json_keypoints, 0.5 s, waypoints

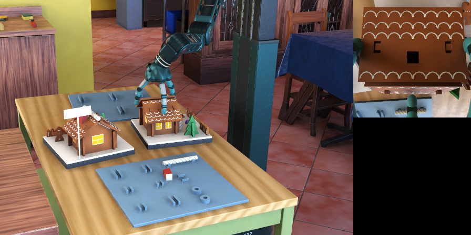R 492 345 125, 0 1 -100, -83 56 1, 140, tips 0 -82 152, 73 42 152, -59 34 156. Base. Camera 1156 2061 783, -37 -86 -36, -92 39 2
{"arm": {"points": [492.1, 342.9, 244.9, 558.6, 300.0, 124.5, 426.2, 389.2, 125.4], "thumb": [0.0, -82.1, 152.3], "index": [73.0, 42.1, 151.6], "middle": [-58.9, 34.0, 155.7]}, "base": [0.0, 0.0, 0.000]}

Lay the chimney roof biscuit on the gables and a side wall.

{"arm": {"points": [492.7, 346.2, 239.3, 553.0, 307.7, 118.6, 433.2, 389.8, 120.0], "thumb": [0.0, -76.6, 153.8], "index": [66.5, 38.6, 153.5], "middle": [-58.8, 33.5, 155.8]}}
